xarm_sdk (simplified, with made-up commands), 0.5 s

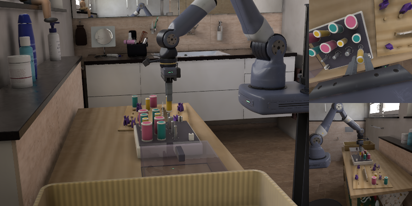R 511 132 943, 0 0 -100, 0 -100 0, 22. Base. Camera 703 1532 1256, -9 -97 -23, -99 10 -3
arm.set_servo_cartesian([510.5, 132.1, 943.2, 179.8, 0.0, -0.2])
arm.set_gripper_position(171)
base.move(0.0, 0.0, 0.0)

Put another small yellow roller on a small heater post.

arm.set_servo_cartesian([510.8, 131.0, 923.7, 179.8, 0.0, -0.2])
arm.set_gripper_position(126)
base.move(-0.1, 0.1, 0.0)
